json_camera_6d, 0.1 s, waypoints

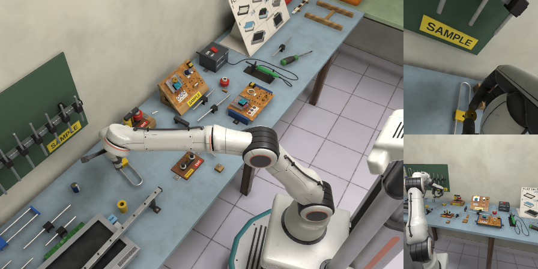R -317 90 1400, 0 63 78, -40 -71 57, 8, tips 24 45 154, 25 84 157, 9 64 89, -15 61 80, -31 59 72. Base. Camera 1257, 1 -63 -78
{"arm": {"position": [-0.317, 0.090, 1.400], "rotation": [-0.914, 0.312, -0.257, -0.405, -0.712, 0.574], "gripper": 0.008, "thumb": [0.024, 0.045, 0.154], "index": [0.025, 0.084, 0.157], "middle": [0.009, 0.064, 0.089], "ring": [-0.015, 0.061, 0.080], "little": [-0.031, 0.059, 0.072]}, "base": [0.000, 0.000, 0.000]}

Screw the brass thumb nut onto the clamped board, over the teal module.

{"arm": {"position": [-0.274, 0.053, 1.413], "rotation": [-0.915, 0.315, -0.251, -0.402, -0.712, 0.576], "gripper": 0.000, "thumb": [0.025, 0.053, 0.151], "index": [0.026, 0.076, 0.153], "middle": [0.009, 0.064, 0.089], "ring": [-0.015, 0.061, 0.079], "little": [-0.030, 0.059, 0.073]}, "base": [0.000, 0.000, 0.000]}
